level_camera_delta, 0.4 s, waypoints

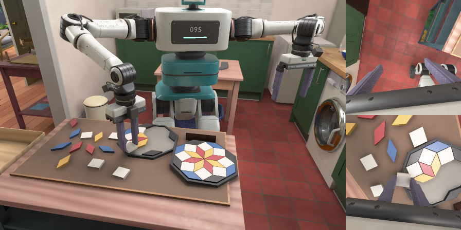R -149 492 688, -1 100 0, 69 1 72, 41. L 476 379 881, 0 100 0, -96 0 -29, 128. Base. Camera 545, 1 48 88, 100 -1 0

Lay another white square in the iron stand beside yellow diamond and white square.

R544507513500520499495 L500500500500502500500 B500500500
